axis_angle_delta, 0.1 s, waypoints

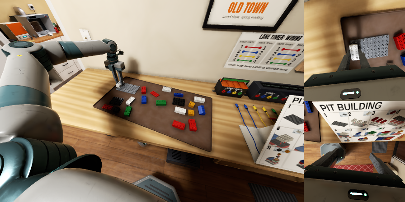R 415 -436 253, 0 0 -100, 0 -100 0, 128. L 626 514 41, 0 -1 -100, 5 -100 1, 30. Base. Head 23 46. Camera 129 32 499, 64 27 -72, 39 -92 0

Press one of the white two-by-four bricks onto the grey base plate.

right position: 0.0 0.0 0.0; rotation: 0.23 -0.97 -0.09 0.1
left position: -0.1 -0.6 0.0; gripper: 0.0
base: 0.0 0.0 0.0
head: -0.4 0.1
